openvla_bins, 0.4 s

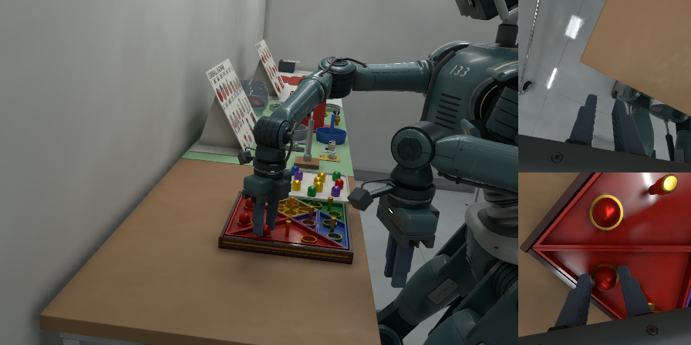R 11 117 1144, -7 95 32, 61 -21 76, 33. L 210 158 824, -7 94 32, -13 -33 94, 20. Base. Camera 517, 8 -94 -32

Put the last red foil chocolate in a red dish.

141 90 135 128 128 128 77 128 128 128 128 128 128 47 128 128 128
